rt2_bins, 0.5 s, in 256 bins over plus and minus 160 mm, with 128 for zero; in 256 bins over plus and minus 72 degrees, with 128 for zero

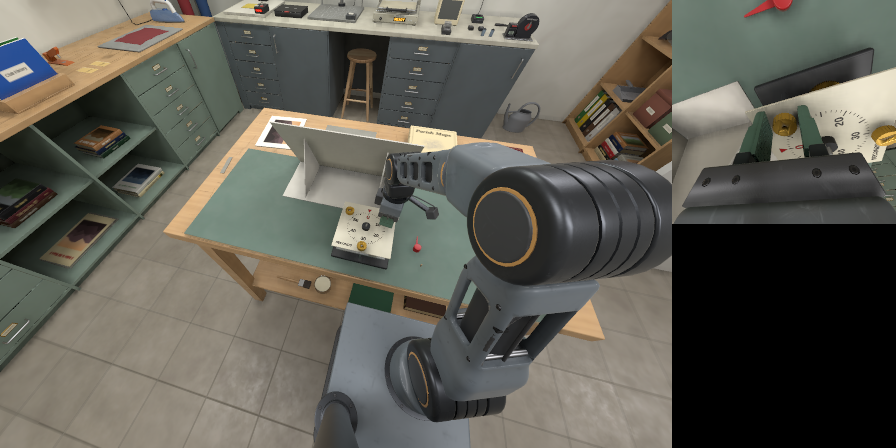R 422 131 97, 1 0 -100, -99 16 -1, 34. Camera 9 184 630, 55 14 -83, 25 -97 0

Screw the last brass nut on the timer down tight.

0 128 128 128 128 129 234 163
